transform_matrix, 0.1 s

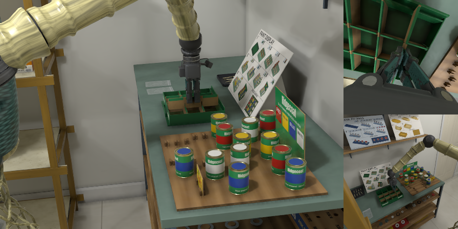R 863 -48 930, 0 0 -100, -53 -85 0, 2. Base. Camera -255 -1405 1574, 55 74 -37, 79 -61 -5
matrix: 0.851 -0.526 0.004 0.863 -0.526 -0.851 -0.004 -0.048 0.005 0.002 -1.000 0.930; gripper: 0.002
base: 0.000 0.000 0.000

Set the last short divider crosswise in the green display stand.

matrix: 0.850 -0.526 0.005 0.864 -0.526 -0.850 -0.003 -0.048 0.006 0.001 -1.000 0.915; gripper: 0.000
